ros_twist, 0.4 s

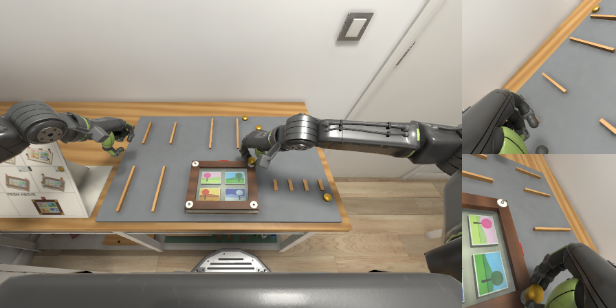R 422 -69 87, -1 0 -100, 70 71 -1, 19, tips 15 30 124, 23 63 125, 6 64 125, -10 42 56, -22 42 51. L 439 327 135, -1 0 -100, -97 25 1, 14, tips 17 -26 106, 17 -67 108, 6 -44 74, -10 -40 66, -21 -39 60. Base. Head 0 54. Camera 95 1 570, 59 0 -81, 0 -100 0

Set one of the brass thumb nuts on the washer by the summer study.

right_twist: {linear: {x: 0.000, y: 0.002, z: -0.013}, angular: {x: 0.00, y: 0.00, z: 0.00}}
right_gripper: {position: 0.004}
right_thumb: {thumb_x: 0.000, thumb_y: 0.000, thumb_z: 0.000}
right_index: {index_x: 0.000, index_y: 0.000, index_z: 0.000}
right_middle: {middle_x: 0.000, middle_y: 0.000, middle_z: 0.000}
right_ring: {ring_x: 0.001, ring_y: 0.004, ring_z: -0.002}
right_little: {little_x: 0.000, little_y: 0.000, little_z: 0.000}
left_twist: {linear: {x: 0.000, y: 0.000, z: 0.000}, angular: {x: 0.00, y: 0.00, z: 0.00}}
left_gripper: {position: 0.014}
left_thumb: {thumb_x: 0.000, thumb_y: 0.000, thumb_z: 0.000}
left_index: {index_x: 0.000, index_y: 0.000, index_z: 0.000}
left_middle: {middle_x: 0.000, middle_y: 0.000, middle_z: 0.000}
left_ring: {ring_x: 0.000, ring_y: 0.000, ring_z: 0.000}
left_little: {little_x: 0.000, little_y: 0.000, little_z: 0.000}
cmd_vel: {linear: {x: 0.000, y: 0.000}, angular: {z: 0.000}}
head: {pan: 0.00, tilt: 0.00}
